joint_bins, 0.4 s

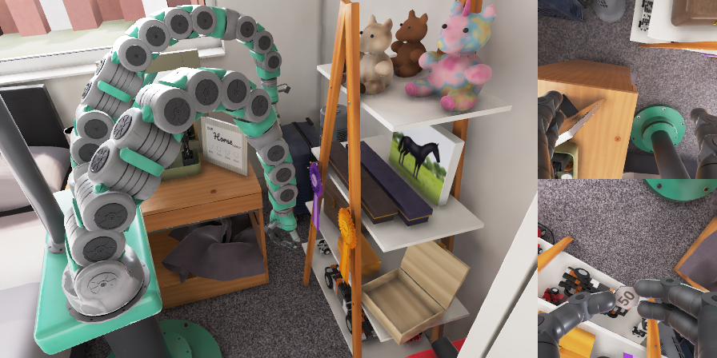R joints -9 17 -6 28 23 7 -119, 552 -102 662, 0 1 -100, -43 90 1, 18, tips 0 -19 130, 12 14 130, -12 16 131. L joints 2 14 4 16 -5 24 81, 695 282 914, 0 0 -100, -7 -100 0, 126, tips 0 75 145, 12 -74 147, -12 -74 147. Camera 216 -858 1519, 30 76 -58, 91 -41 -6

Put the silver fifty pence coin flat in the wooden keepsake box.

160 130 143 129 99 123 102 5 128 128 128 128 126 127 128 127 128 128 128 128 128 128 128 128 255 128 128 128 128 128 128 128 128 128
